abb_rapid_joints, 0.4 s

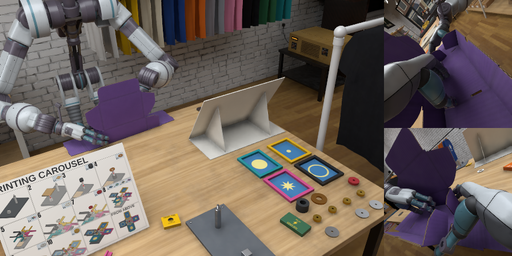R joints 22 38 -21 106 85 -34 18, 624 -108 26, -1 89 -45, 99 6 9, 119, tips 20 -31 142, 29 148 142, 6 147 144. L joints 48 31 -38 104 64 -71 -47, 652 51 23, 22 -3 -97, -8 100 -5, 67, tips 21 -14 153, 30 -102 155, 6 -102 154. Torso joints 520. Base. Camera 2092 -443 907, -74 42 -52, 52 85 -4
T_ROB_R: MoveAbsJ [22.2,38.0,-21.0,105.6,85.1,-33.9,18.3], vmax, fine, tool0;
T_ROB_R: g_MoveTo 119.0;
T_ROB_R: Set_thumb [20.3,-31.0,141.9];
T_ROB_R: Set_index [29.2,147.8,142.1];
T_ROB_R: Set_middle [5.7,147.1,143.8];
T_ROB_L: MoveAbsJ [48.1,31.5,-37.7,104.3,64.2,-71.0,-47.5], vmax, fine, tool0;
T_ROB_L: g_MoveTo 67.3;
T_ROB_L: Set_thumb [21.4,-14.0,153.4];
T_ROB_L: Set_index [30.0,-101.7,154.7];
T_ROB_L: Set_middle [5.9,-101.6,154.3];
Set_torso [519.5];
Set_base [0.0,0.0,0.0];

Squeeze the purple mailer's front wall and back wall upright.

T_ROB_R: MoveAbsJ [21.6,34.7,-18.1,102.2,98.0,-37.5,19.2], vmax, fine, tool0;
T_ROB_R: Set_thumb [21.5,-30.5,142.6];
T_ROB_R: Set_index [30.0,143.9,144.4];
T_ROB_R: Set_middle [5.6,146.9,143.9];
T_ROB_L: MoveAbsJ [47.9,31.3,-38.4,103.4,63.6,-70.9,-48.4], vmax, fine, tool0;
T_ROB_L: g_MoveTo 52.3;
T_ROB_L: Set_thumb [23.5,-24.8,153.2];
T_ROB_L: Set_index [31.7,-92.9,154.6];
T_ROB_L: Set_middle [5.9,-101.7,154.2];
Set_torso [518.6];
Set_base [-0.1,-0.1,0.0];
